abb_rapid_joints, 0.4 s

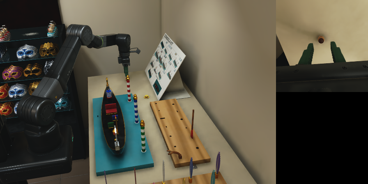R joints -56 66 37 0 77 56, 515 555 58, 0 -1 -100, 0 -100 1, 40. Torso joints 477. Base. Camera 353 -1007 805, 13 86 -50, 98 -18 -5
MoveAbsJ [-55.8,66.4,36.8,-0.1,77.0,56.0], vmax, fine, tool0;
g_MoveTo 40.3;
Set_torso [476.8];
Set_base [0.0,0.0,0.0];

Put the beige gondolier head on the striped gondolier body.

MoveAbsJ [-55.8,67.7,36.5,0.0,75.7,56.0], vmax, fine, tool0;
